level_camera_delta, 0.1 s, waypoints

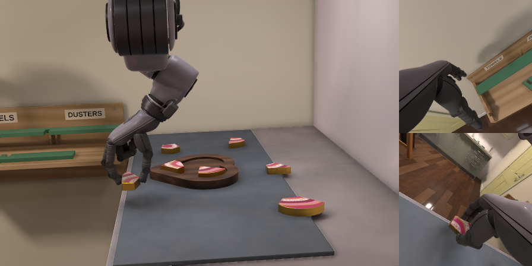R -155 341 1075, 0 100 0, -100 0 0, 33, tips 15 21 124, 22 68 125, 5 70 125, -12 42 57, -28 40 52. L -774 140 1504, 0 100 0, 6 0 -100, 96, tips 15 12 123, 26 -105 124, 5 -106 125, -16 -106 122, -40 -102 103. Camera 404, -1 23 97, 100 4 0

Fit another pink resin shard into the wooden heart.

R539493569500532500486t501508499i500498499m500495499r500499501l500500500 L500500500
